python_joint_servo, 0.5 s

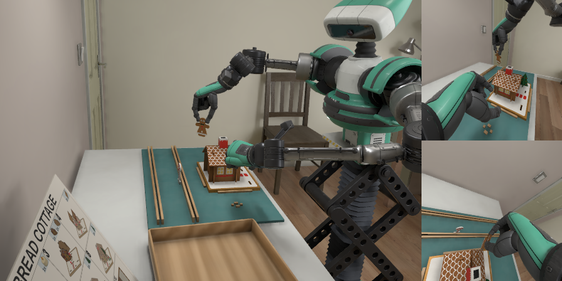R joints 97 25 -86 96 52 -101 96, 554 -60 1045, 6 -3 -100, 86 -50 6, 7, tips 15 32 125, 15 64 125, 7 45 63, -10 42 56, -22 42 51. L joints 64 67 -73 99 143 -45 -37, 468 140 967, -26 -64 -72, -72 63 -30, 26, tips 15 -18 124, 15 -75 126, 6 -44 74, -10 -40 66, -21 -39 59. Torso joints 274. Base. Camera 788 1154 1387, -20 -93 -32, -98 20 5
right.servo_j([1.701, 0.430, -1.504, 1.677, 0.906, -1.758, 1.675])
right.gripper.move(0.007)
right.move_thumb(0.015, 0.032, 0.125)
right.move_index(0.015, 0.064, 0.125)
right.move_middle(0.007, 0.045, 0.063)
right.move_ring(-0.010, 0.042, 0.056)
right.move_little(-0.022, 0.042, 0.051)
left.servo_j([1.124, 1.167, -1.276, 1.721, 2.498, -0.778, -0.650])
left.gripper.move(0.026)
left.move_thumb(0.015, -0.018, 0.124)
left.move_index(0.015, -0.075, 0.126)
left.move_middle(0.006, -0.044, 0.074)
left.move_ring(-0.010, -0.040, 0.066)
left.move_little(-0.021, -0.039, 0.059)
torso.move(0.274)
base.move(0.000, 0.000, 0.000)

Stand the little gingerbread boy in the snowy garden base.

right.servo_j([1.713, 0.539, -1.441, 1.824, 1.003, -1.613, 1.361])
right.gripper.move(0.000)
right.move_thumb(0.018, 0.052, 0.118)
right.move_index(0.018, 0.046, 0.119)
right.move_ring(-0.010, 0.042, 0.057)
right.move_little(-0.021, 0.041, 0.052)
left.servo_j([1.125, 1.168, -1.276, 1.723, 2.498, -0.778, -0.648])
left.move_thumb(0.015, -0.019, 0.124)
left.move_little(-0.021, -0.040, 0.059)
